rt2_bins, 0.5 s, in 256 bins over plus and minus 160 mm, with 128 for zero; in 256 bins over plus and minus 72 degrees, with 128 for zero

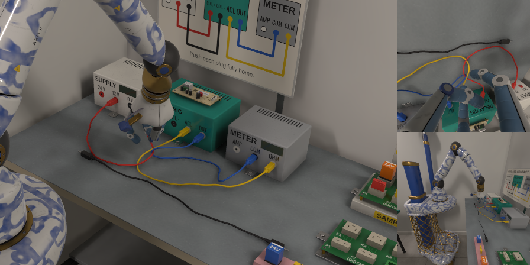R 494 -25 90, 17 25 -95, 53 80 30, 33, tips 0 27 108, 20 11 147, -20 11 146. Base. Camera -469 -754 863, 72 45 -53, 55 -83 6

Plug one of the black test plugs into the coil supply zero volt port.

0 97 213 114 119 134 173 196 128 128 128 128 128 128 128 128 128 128 128 128
